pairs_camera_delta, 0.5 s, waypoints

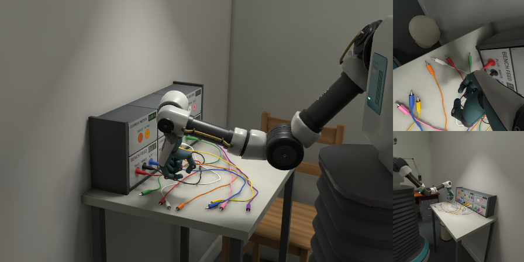R -28 128 1441, 60 68 42, -80 50 33, 5, tips 17 32 107, 18 62 108, 6 43 75, -10 40 66, -22 39 60. Base. Camera 621, 2 -95 -30

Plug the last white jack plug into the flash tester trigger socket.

position x=-10 y=+3 z=-4 rotation rx=+4.5 ry=+18.1 rz=+12.8 grip=-1 thumb thumb_x=+0 thumb_y=+0 thumb_z=+0 index index_x=+0 index_y=+0 index_z=+0 middle middle_x=-1 middle_y=+0 middle_z=-1 ring ring_x=+0 ring_y=+0 ring_z=+0 little little_x=+0 little_y=+1 little_z=+0 | base forward=+0 left=+0 turn_left=+0.0
